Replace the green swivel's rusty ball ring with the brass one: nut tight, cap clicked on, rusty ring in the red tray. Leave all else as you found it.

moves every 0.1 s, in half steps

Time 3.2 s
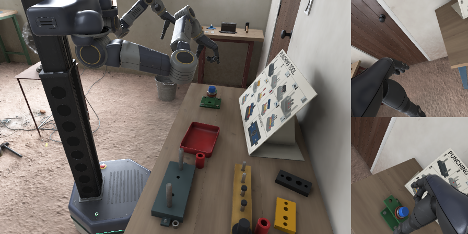C533 R538597524500600500599500516074t515488623i516604624m505549594r489547598l474555602e507572445 L496588599500600500401500484096t515512623i521394624m504394625r487393622l472396602e415584624

Rm501495480r502494470l504484459
Rr500499493l500499480
Rr500500498l501500497
R501504494t500506502i500494502r500500497l501500497
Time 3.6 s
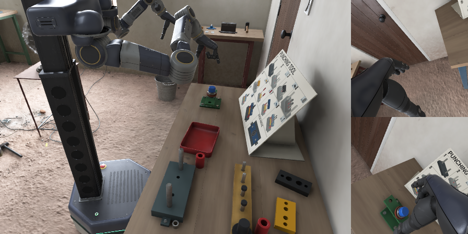C533 R538597524500600500599500516072t515488623i515605624m506544575r490540568l479538562e507572445 L496588599500600500401500484096t515512623i521394624m504394625r487393622l472396602e415584624

R507514483500498500500t500512501i500489501
R513526471500494500500t500511501i500488501r500500499
R520540458500494500500t500510499i500489496
R524552454501496498500t500509494i500488488
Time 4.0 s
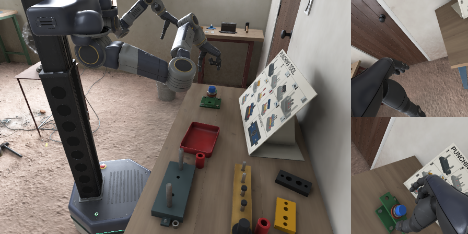C533 R542604517500600500598500519049t515502624i515588623m506544574r490540566l479539559e505576439 L496588598500600500401500484096t515512623i521394624m504394625r487393622l472396602e415584624

R523560458501496498500t500511488i501487483
R516560466500494500500t501511484i501490487e482532461
R510550478500494500500t501510488i500497494e486522472
R503534490t500505493i500498498
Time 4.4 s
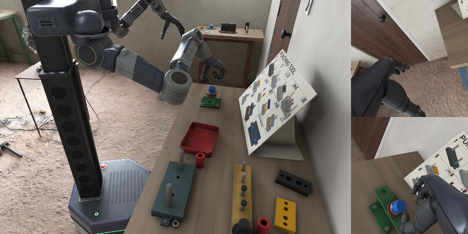C533 R545616511500600500597500523028t517517608i516577608m506544574r490540566l479539559e501584431 L496588598500600500401500484096t515512623i521394624m504394625r487393622l472396602e415584624

R500514496502498501500t500503498
R499502497t500502499i501496499m500500499r500500499
Rt499500500i500499500m500500499r499500500
Rt500500499m501500500r499500500
Rm500500501r500500501
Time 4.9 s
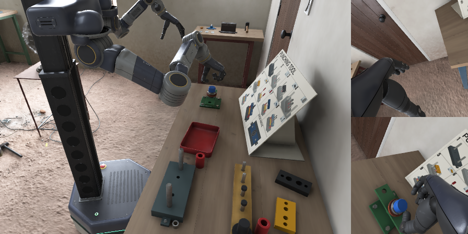C533 R546618511500600500597500524026t516518606i516575607m507544574r490540566l479539559e501585430 L496588598500600500401500484096t515512623i521394624m504394625r487393622l472396602e415584624

hold
R497496496
hold
hold
hold
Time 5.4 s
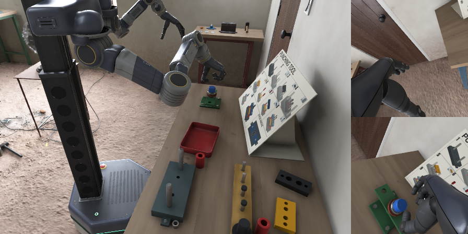C533 R545617511500600500597500524026t516518606i516575607m506544575r490540566l479539559e501585430 L496588598500600500401500484096t515512623i521394624m504394625r487393622l472396602e415584624

R499524497
R501548498
R499548497
R498534499499500497500t500503500i500496500
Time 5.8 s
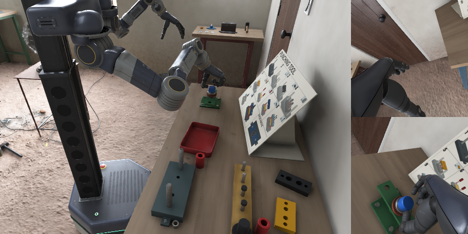C533 R546626511500600500597500524026t516519606i516575607m506544575r490540567l479539559e499589429 L496588598500600500401500484096t515512623i521394624m504394625r487393622l472396602e415584624

R498522499t500504500
R496516498500500500500i500495500e498502499
R497508496t500503500i500496500
R499504497i500500501
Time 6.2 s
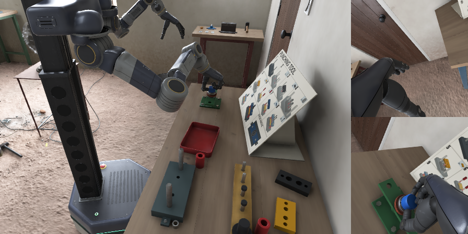C533 R546629511500600500597500524019t516523606i517570607m506544575r490540567l479539559e498590429 L496588599500600500401500484096t515512623i521394624m504394625r487393622l472396602e415584624

Rt501503500
Rt501500500i500500501
Rt501506498i502491496m500500498r500500498l500500499
Rt501515495i503483492m500500497r500500497l500500497
Rt502521492i504479489m500500497r500500497l501500497
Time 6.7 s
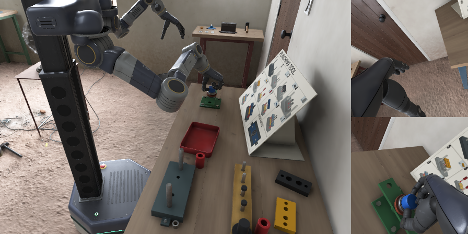C533 R546629511500600500597500524016t517525606i517568607m506544572r490540564l479539557e498590429 L496588598500600500401500484096t515512623i521394624m504394625r487393622l472396602e415584624

Rm500500497r500500497l501501497
R496498498t502522491i504478489m500500497r500500497l501501497
R497496501m500500497r500500497
R498492499m500500497r500500497l500500498
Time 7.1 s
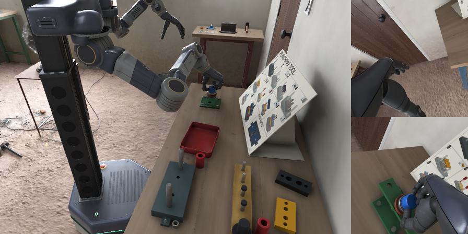C533 R546629511500600500597500524016t517525606i517568608m506544568r490540561l479540554e498590429 L496588599500600500401500484096t515512623i521394624m504394625r487393622l472396602e415584624

R497488496t502520491i504479489m500500497r500501497l500500498
R497482496t502516493i504482491m500500497l500501498
R497476496t502518491i504480489m500500497r500501498l500501498
R498470499t502521490i504479487r500501498
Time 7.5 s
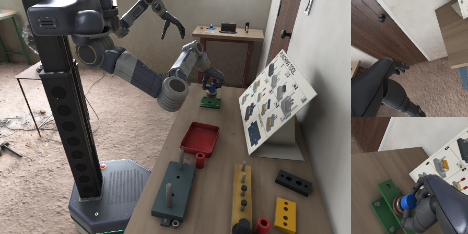C533 R546626511500600500597500524016t517525607i517568608m506544564r490541558l479541552e498590429 L496588598500600500401500484096t515512623i521394624m504394625r487393622l472396602e415584624

R496470498t501520491i503479488m500501498l500501499
R498472499t501516493i503484491m500501498r499501498l500501499
R500466500t501511495i502488494m500501498l500501499
R498464499t501510496i500489495r500501499
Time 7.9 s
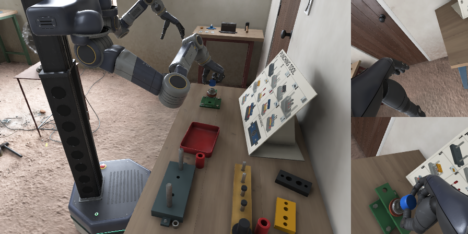C533 R546619511500600500597500524017t517525607i517568608m506545562r490542556l478542550e500587430 L496588599500600500401500484096t515512623i521394624m504394625r487393622l472396602e415584624

R497478496r500502499
Ri501490495
R499498497
hold
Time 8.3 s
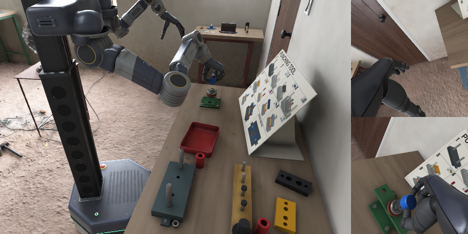C533 R546617511500600500597500524017t517525607i517568608m506545562r490543555l478542550e500585430 L496588598500600500401500484096t515512623i521394624m504394625r487393622l472396602e415584624

R499498493500502500500e502494496
R507492465500510500500e496494478
R517486434500518500500e489496460
R523490410500522500500e481502447
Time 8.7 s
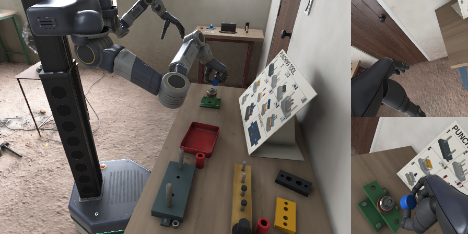C533 R548615502500600500599500515017t517525607i517568608m506545562r490543555l478542550e499584426 L496588599500600500401500484096t515512623i521394624m504394625r487393622l472396602e415584624

R525504402500522500500e473510445
R523532410500522500500e467524451
R519562426500522500500e465534463
R513584450500522500500e468542483
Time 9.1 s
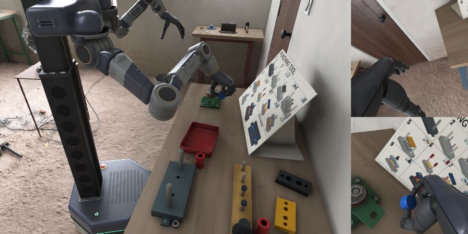C533 R553625483500600500600500498017t517525607i517568608m506545562r490543555l478542550e492589415 L496588598500600500401500484096t515512623i521394624m504394625r487393622l472396602e415584624

R506594472500520500500e473544499
R501586489500520500500t500511495i502489495m500500501r500500501l500500501e482542513
R499570497501520498500t500510496i502490496e490534519
R498550499499514497500e494520515
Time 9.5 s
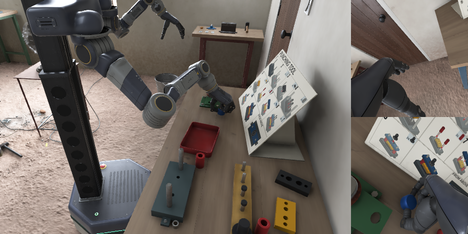C533 R554643481500600500599500483017t517525607i517568608m506545563r490543556l478542551e488598417 L496588598500600500401500484096t515512623i521394624m504394625r487393622l472396602e415584624

R498528499t500507497i501492497
R498510499500500500500t500503499i500497499
R496500498t500499500i500501500
Rt500497500i500502500
